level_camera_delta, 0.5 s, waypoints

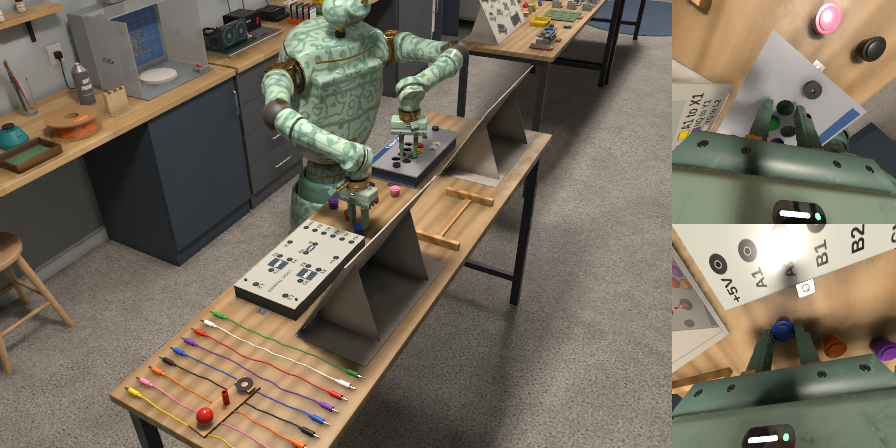R 17 996 1470, 0 100 -1, -79 1 61, 30. L 187 940 1778, -1 100 1, -99 -1 15, 30. Base. Camera 1035, -3 56 83, 100 5 0

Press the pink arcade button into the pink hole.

R500501500500500500499 L456516404499501500500 B500500500
